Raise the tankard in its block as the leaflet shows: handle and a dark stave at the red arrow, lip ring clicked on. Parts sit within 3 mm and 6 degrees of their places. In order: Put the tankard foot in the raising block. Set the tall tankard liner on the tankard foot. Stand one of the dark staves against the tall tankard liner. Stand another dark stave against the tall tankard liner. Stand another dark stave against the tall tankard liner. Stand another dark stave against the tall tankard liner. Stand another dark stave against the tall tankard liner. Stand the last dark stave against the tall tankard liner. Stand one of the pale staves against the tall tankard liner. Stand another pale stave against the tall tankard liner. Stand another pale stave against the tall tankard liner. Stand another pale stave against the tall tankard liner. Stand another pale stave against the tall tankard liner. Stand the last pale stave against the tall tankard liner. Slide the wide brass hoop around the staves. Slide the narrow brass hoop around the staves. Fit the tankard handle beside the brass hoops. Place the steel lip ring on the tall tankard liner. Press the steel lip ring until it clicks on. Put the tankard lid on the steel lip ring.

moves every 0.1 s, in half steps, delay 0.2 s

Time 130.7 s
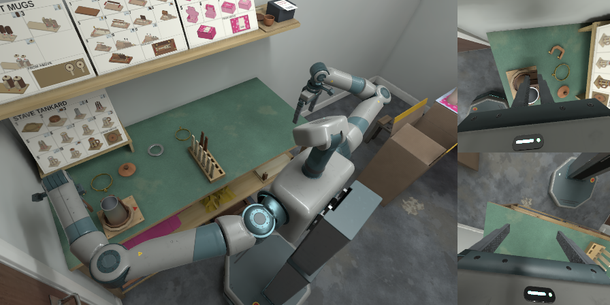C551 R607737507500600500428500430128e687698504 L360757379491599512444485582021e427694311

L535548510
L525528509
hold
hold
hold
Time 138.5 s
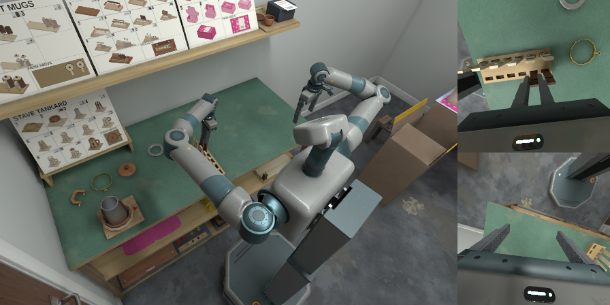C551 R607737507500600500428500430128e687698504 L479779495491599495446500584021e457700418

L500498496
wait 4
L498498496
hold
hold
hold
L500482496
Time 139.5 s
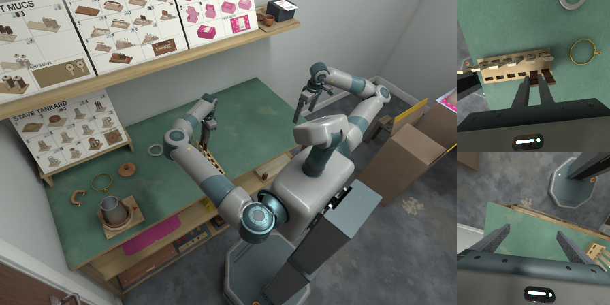C551 R607737507500600500428500430128e687698504 L478779495492600495446500584021e457700418

L500460496
L500424496
L500398496e506442504
L500374496e508426500
L498360492e510416497
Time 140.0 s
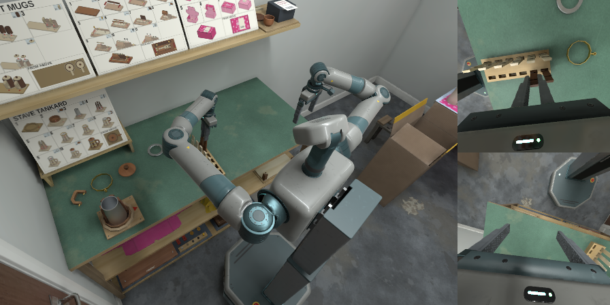C551 R607737507500600500428500430128e687698504 L478769495491600495446499584021e456694417

L491354476500496500500
L477360451500490500500
L455394414500482500500
L437432383502476498500e424462396
L426476362502472498500e411484375
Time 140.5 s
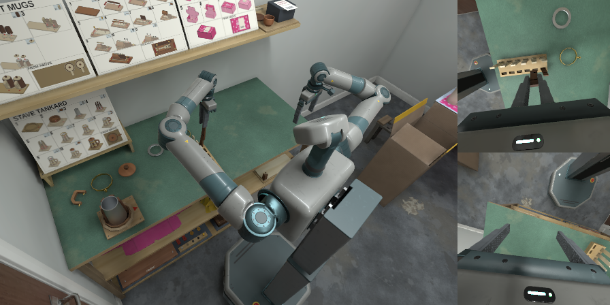C551 R608737508500600500428500430128e687698504 L475740489491599495442499581021e453677411

L424504354502470498500e413500367
L424520352500468498500e420512364
L426526354500468498500
L426526354500468498500
L424528354502470498500
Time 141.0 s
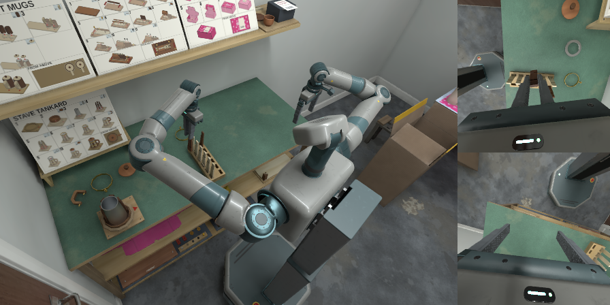C551 R607737507500600500428500430128e687698504 L459739459493600496425497567021e434676381

L422528352502470498500e456530348
L422528352502470498500e467524346
L424528354500468498500
L424526356500468498500
L420526360500468498500
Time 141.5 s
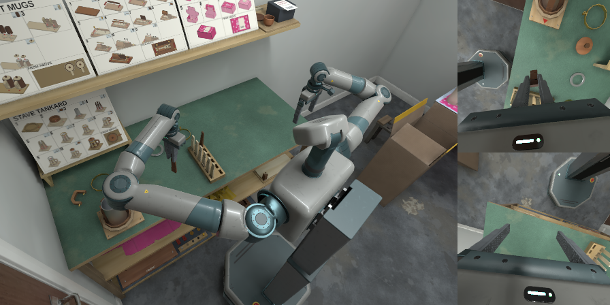C551 R607737507500600500428500430128e687698504 L442745428495600497412497548021e425681348

L414526363502470498500
L407526367502470498500e514530363
L401526371502470498500e521526375
L393524380500468500500e522524397
L386524388500470500500e523526411
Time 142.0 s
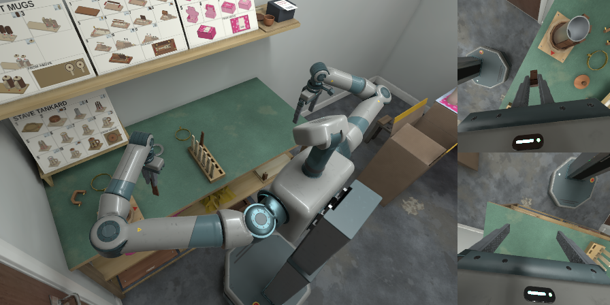C551 R607737507500600500428500430128e687698504 L423751400498600498404499526021e426688316

L378524397500470500500e520520433
L372526403500470500500
L371524409500470500500
L375524419500472502500
L397532446500478502500
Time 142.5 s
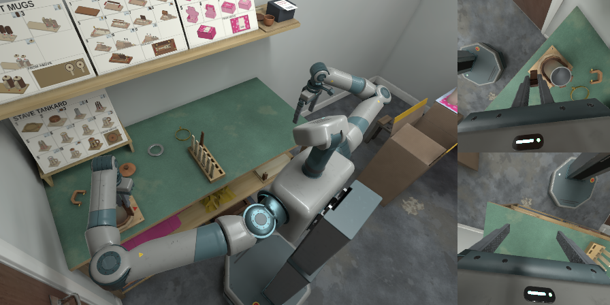C551 R607737507500600500428500430128e687698504 L396757377500600498400501504021e430693301

L423542476500484502500
L456544508
L479540525
L495524524
hold
